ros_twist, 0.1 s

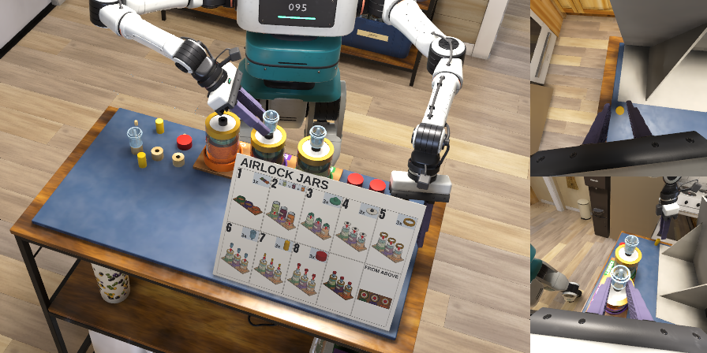R 453 -69 194, 7 70 -71, 99 -10 -1, 34. L 712 283 91, 34 -1 -94, -4 -100 0, 37. Base. Camera 1689 -67 1318, -69 0 -73, -4 100 4

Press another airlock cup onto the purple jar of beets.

right_twist: {linear: {x: -0.003, y: -0.011, z: -0.028}, angular: {x: 0.00, y: 0.00, z: 0.00}}
right_gripper: {position: 0.021}
left_twist: {linear: {x: 0.000, y: 0.000, z: 0.000}, angular: {x: 0.00, y: 0.00, z: 0.00}}
left_gripper: {position: 0.037}
cmd_vel: {linear: {x: 0.000, y: 0.000}, angular: {z: 0.00}}
